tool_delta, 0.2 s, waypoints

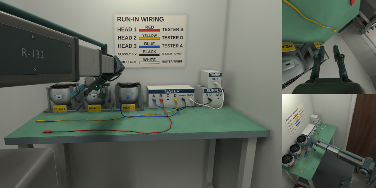R -297 197 841, -80 60 6, -42 -48 -77, 27. Base. Camera 313, 0 22 98, 100 1 0

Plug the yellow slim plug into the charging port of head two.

R487531589502513444500 B499500500
